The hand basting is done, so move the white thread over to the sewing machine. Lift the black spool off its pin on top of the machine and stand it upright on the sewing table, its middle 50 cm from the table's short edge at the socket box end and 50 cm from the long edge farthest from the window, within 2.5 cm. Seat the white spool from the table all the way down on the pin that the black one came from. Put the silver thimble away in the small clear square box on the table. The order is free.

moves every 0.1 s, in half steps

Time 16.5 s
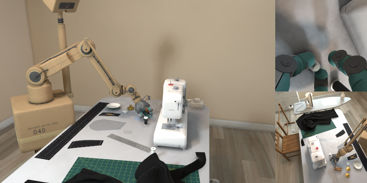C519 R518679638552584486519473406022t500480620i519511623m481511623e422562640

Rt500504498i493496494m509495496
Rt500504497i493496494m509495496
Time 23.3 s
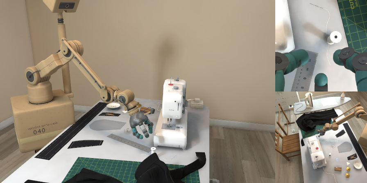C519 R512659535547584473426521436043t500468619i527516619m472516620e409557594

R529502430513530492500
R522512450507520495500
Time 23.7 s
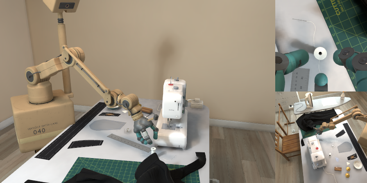C519 R516662525546584471419527448043t500468619i527516619m472516620e412566589

hold
R498500500500500500500
hold
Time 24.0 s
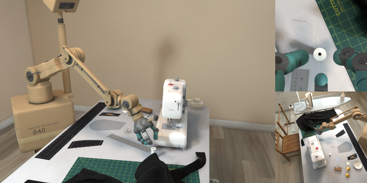C519 R516662525546584471419527448043t500468619i527516619m472516620e412567589

R500502500
R502510502
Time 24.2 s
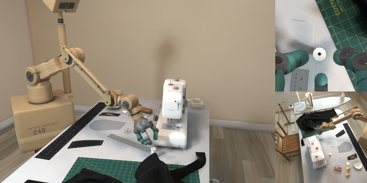C519 R516662525546584471419527448043t500468619i527516619m472516620e412567589

R506522501
R506536501
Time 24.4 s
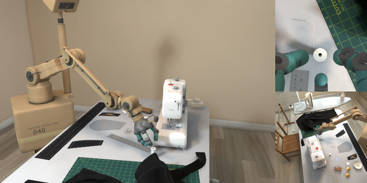C519 R517665525546584471419527448043t500468619i527516619m472516620e413569589

R506544501
R504544499
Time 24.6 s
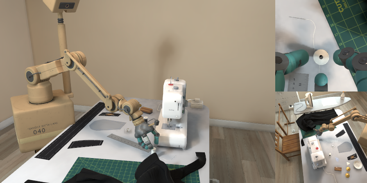C519 R518670525546584471419527448043t500468619i527516619m472516620e414573588

R500540500t500502500i499499500m502499500
R498532500t500502499i497498499m503498499
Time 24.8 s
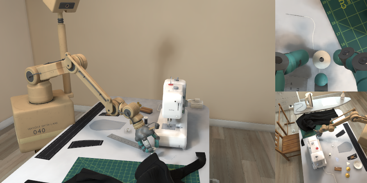C519 R518674525546584471419527448042t500469619i527516619m472516620e415576587

R498522500t500504498i494497497m506496497
R500510500t500501500i499500500m501499500
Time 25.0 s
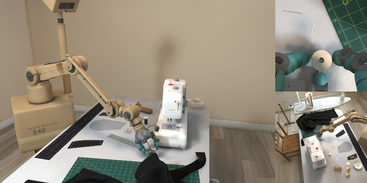C519 R518677525546584471419527448037t500471619i525514619m475515619e416578587

R500502500t500502500i498499499m503498499
Rt500503499i497498498m504498498
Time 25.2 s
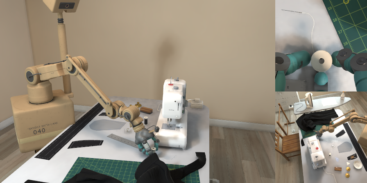C519 R518678525546584471419527448033t500472619i523513618m477513618e416579587

Rt500499501i502501501m498501501
Rt500500501i501501502m499501502
Rt500503501i499499502m501499502
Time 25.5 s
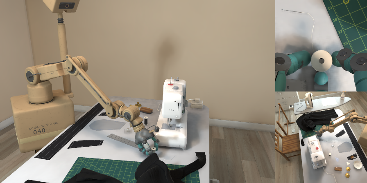C519 R518678525546584471419527448035t500472619i524514619m476514619e416579587

Rt500507500i494497501m506497501
Rt500510500i491495503m509495503
